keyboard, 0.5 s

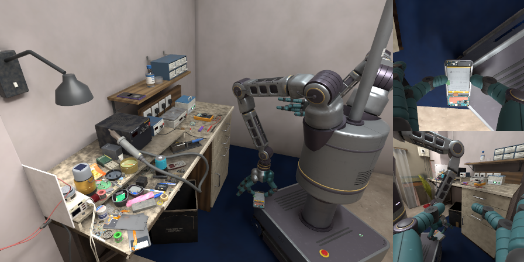R 693 691 1598, -92 -1 -39, -39 0 92, 74, tips 0 -53 232, 37 161 210, 0 50 235, -37 164 207. L 438 1201 1284, -1 100 -1, 97 0 -24, 58, tips 0 45 217, 37 -145 221, 0 -41 219, -37 -145 221. Camera 1503, 0 47 88, 100 1 0

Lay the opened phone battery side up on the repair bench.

R> x1 L> r31 s2 e5 x1 index 0 -14 -10 middle 0 1 -1 ring 0 -14 -11
